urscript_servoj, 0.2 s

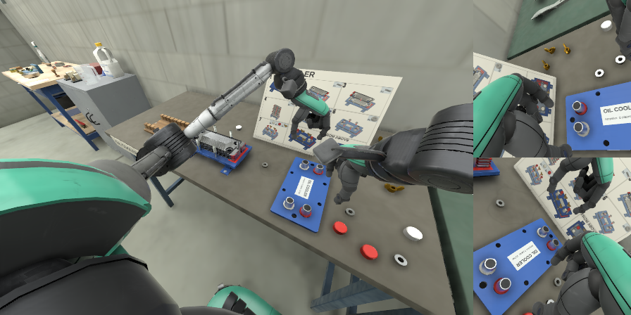R joints 93 38 -80 127 58 -81 65, 419 4 994, 0 0 -100, 91 42 0, 37, tips 15 10 124, 15 82 126, 6 44 74, -10 40 66, -21 39 59. L joints 70 34 -42 88 80 -84 -24, 563 105 1003, -1 -1 -100, -42 91 0, 37, tips 15 -11 124, 15 -82 125, 6 -44 74, -10 -40 66, -21 -39 60. Torso joints 239. Base. Head 34 37. Camera 129 48 1296, 58 45 -68, 55 -83 -7
servoj([1.6218, 0.6644, -1.3961, 2.2238, 1.0142, -1.4174, 1.1264]) # right
rq_move(155) # right
set_thumb([0.015, 0.010, 0.124]) # right
set_index([0.015, 0.082, 0.126]) # right
set_middle([0.006, 0.044, 0.074]) # right
set_ring([-0.010, 0.040, 0.066]) # right
set_little([-0.021, 0.039, 0.059]) # right
servoj([1.2169, 0.5878, -0.7396, 1.5295, 1.3886, -1.4712, -0.4266]) # left
rq_move(156) # left
set_thumb([0.015, -0.011, 0.124]) # left
set_index([0.015, -0.082, 0.125]) # left
set_middle([0.006, -0.044, 0.074]) # left
set_ring([-0.010, -0.040, 0.066]) # left
set_little([-0.021, -0.039, 0.060]) # left
set_torso([0.239])
set_base([0.000, 0.000, 0.0000])
set_head([0.5911, 0.6456])

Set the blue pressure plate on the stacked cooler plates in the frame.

servoj([1.6133, 0.6272, -1.4023, 2.2139, 1.0118, -1.3932, 1.0909]) # right
rq_move(172) # right
set_thumb([0.015, 0.015, 0.124]) # right
set_index([0.015, 0.077, 0.126]) # right
set_middle([0.007, 0.044, 0.074]) # right
set_ring([-0.010, 0.040, 0.067]) # right
set_little([-0.022, 0.040, 0.059]) # right
servoj([1.2242, 0.5462, -0.7580, 1.4653, 1.3926, -1.4658, -0.5119]) # left
rq_move(171) # left
set_thumb([0.015, -0.014, 0.124]) # left
set_index([0.015, -0.077, 0.125]) # left
set_middle([0.006, -0.044, 0.075]) # left
set_ring([-0.010, -0.040, 0.067]) # left
